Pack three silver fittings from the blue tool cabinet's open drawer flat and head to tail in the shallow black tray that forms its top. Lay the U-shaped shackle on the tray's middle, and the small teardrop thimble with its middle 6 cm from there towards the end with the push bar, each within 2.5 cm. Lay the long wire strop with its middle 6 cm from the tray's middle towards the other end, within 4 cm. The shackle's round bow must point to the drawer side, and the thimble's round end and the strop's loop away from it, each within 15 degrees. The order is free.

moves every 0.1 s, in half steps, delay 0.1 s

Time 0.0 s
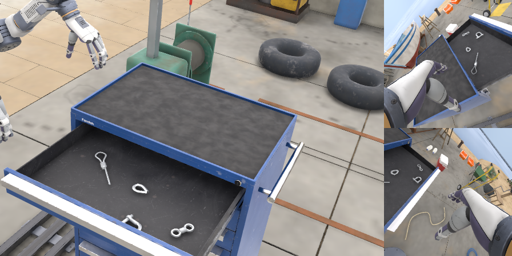C534 R402660472500600500590500455096t515488623i521606624m504606625r487607622l472604602e350612405 L432672592500600500410500545096t515512623i521394624m504394625r487393622l472396602e355676631

hold
Lm500502500
Li498500500m500519499r500511501l500502501
Li496500500m500544485r500542494l502524507
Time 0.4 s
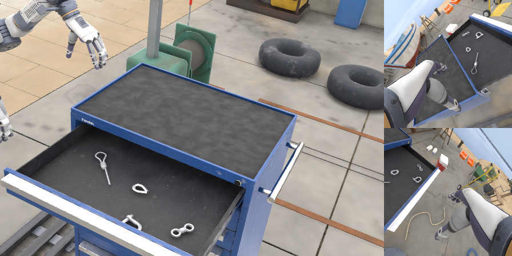C534 R402660472500600500590500455096t515488623i521606624m504606625r487607622l472604602e350612405 L432672592500600500410500545096t515512623i521394624m504398625r487395622l472396602e355676631

Li495500500m502556462r502564467l506554496
Li496500500m502543456r503553448l507562468
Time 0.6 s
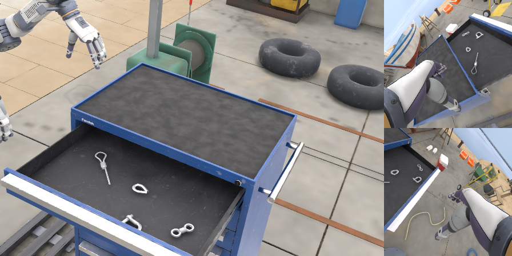C534 R402660472500600500590500455096t515488623i521606624m504606625r487607622l472604602e350612405 L432672592500600500410500545081t515512623i518394624m504437611r488435615l474421609e355676631

Lm502520467r502526452l504540454
Ll502514464
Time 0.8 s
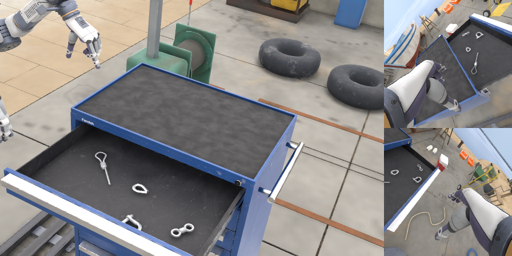C534 R402660472500600500590500455096t515488623i521606624m504606625r487607622l472604602e350612405 L432672592500600500410500545072t515512623i516395624m506456582r490460575l478462578e355676631

Lm500502493r500500492
Lm500500495r500499497l501500497
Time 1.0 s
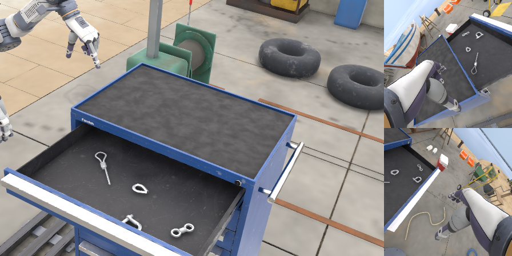C534 R402660472500600500590500455096t515488623i521606624m504606625r487607622l472604602e350612405 L432672592500600500410500545071t515512623i515395624m506457578r490461567l478462564e355676631

Ll501500498 B500501498
Ll501500498 B500505492
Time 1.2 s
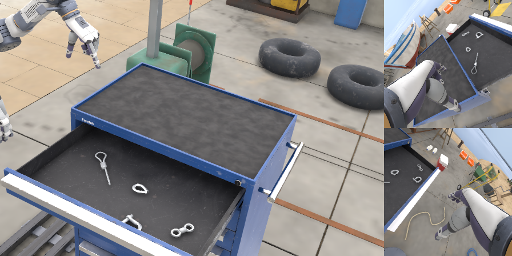C534 R402660472500600500589500455096t515488623i521606624m504606625r487607622l472604602e350612405 L432672592500600500411500545072t515512623i515395624m506457574r490460566l479462563e355676631

B500511483
Ll500500498 B500518473
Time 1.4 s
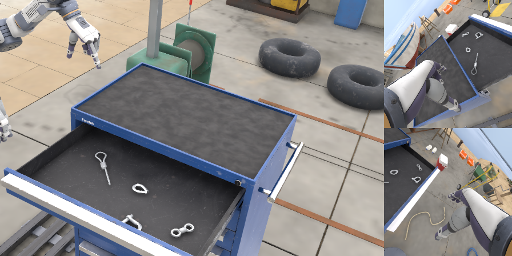C534 R402660471500600500589500454096t515488623i521606624m504606625r487607622l472604602e349612405 L434672591500600500411500547072t515512623i515395624m506457574r490460566l479462562e358676632

B499524465
B499530457
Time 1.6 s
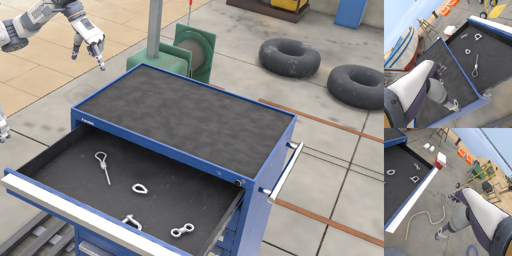C534 R402660470500600500586500449096t515488623i521606624m504606625r487607622l472604602e345612407 L440672588500600500414500551072t515512623i515395624m506457574r490460566l479462561e366676633

Ll500499499 B498535449
B496541441
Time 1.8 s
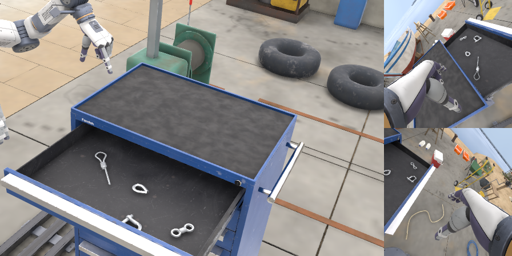C534 R401660470500600500583500443096t515488623i521606624m504606625r487607622l472604602e341612410 L448672585500600500418500557072t515512623i515395624m506457574r490460566l479462560e377676634

B493545435
B491550430
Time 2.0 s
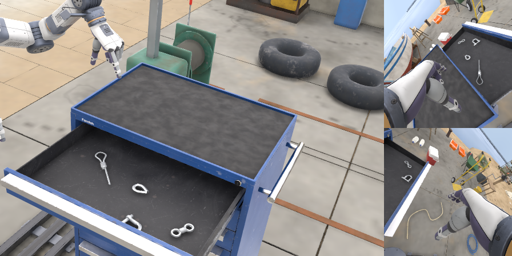C534 R400660469500600500577500436096t515488623i521606624m504606625r487607622l472604602e334613416 L457672579500600500423500564072t515512623i515395624m506457574r490460566l478461560e390676635

B487554425
B483557420
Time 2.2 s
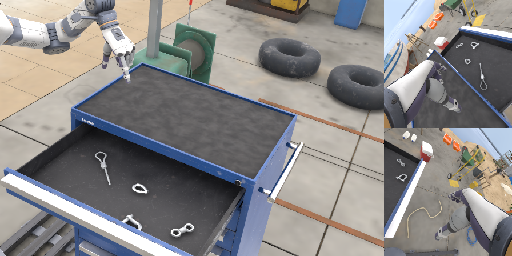C534 R397660470500600500570500428096t515488623i521606624m504606625r487607622l472604602e326613423 L465672574500600500430500572072t515512623i515395624m506457574r490460566l478461560e406676636

B479560416
B475561413
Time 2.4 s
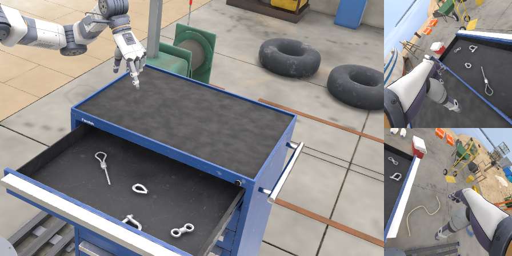C534 R394660472500600500561500421096t515488623i521606624m504606625r487607622l472604602e318613434 L474672567500600500439500579072t515512623i515395624m506457574r490460566l478461560e422676636

B471561412
B467559412
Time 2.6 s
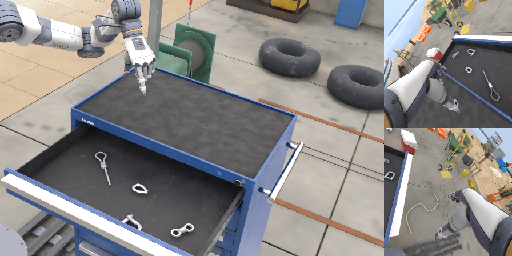C534 R389660475500600500550500414096t515488623i521606624m504606625r487607622l472604602e309613447 L480672559500600500450500586072t515512623i515395624m506457574r490460566l478461560e437676634

B463556413
B461552414
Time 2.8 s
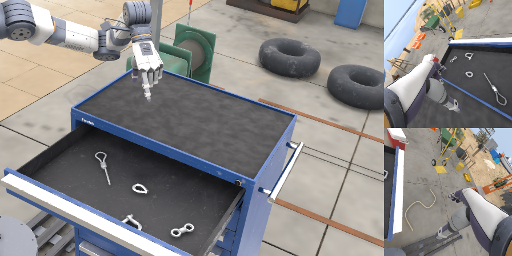C534 R383660480500600500539500408096t515488623i521606624m504606625r487607622l472604602e300613462 L484673553500600500461500592072t515512623i515395624m506457574r490460566l478461560e451676632

B459548416
B458543420
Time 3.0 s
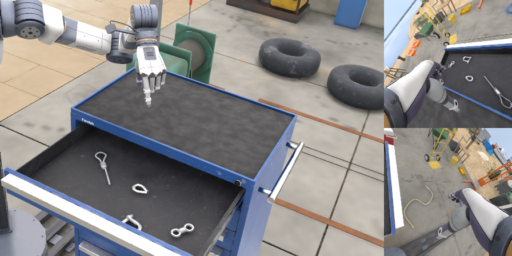C534 R376660486500600500528500404096t515488623i521606624m504606625r487607622l472604602e292613479 L486672546500600500472500596072t515512623i515395624m506457574r490460566l478461560e462676629

B459538424
B461533428
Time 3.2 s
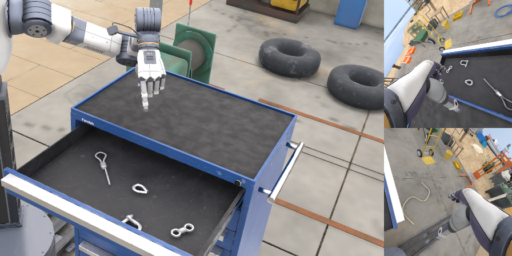C534 R370660493500600500517500402096t515488623i521606624m504606625r487607622l472604602e285613495 L485672540500600500483500599072t515512623i515395624m506457574r490460566l478461560e471676625

B463527433
B465522440
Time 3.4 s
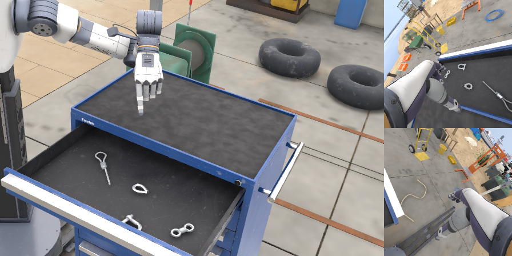C534 R364660500500600500508500400096t515488623i521606624m504606625r487607622l472604602e279613509 L483672536500600500492500600072t515512623i515395624m506457574r490460566l478461560e477676621

B469519446
B474515455
